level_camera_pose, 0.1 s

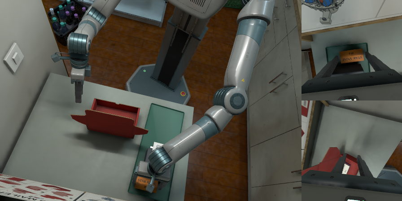R -182 897 435, -7 92 -37, -7 37 93, 44. L 142 1021 86, -5 97 -22, -98 0 20, 110. Base. Camera 1909, 14 89 43, 99 -15 0
R455724359493592463493537593044 L536755272495597478402500520110 B500500500

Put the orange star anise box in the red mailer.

L535759271495597477402500520110
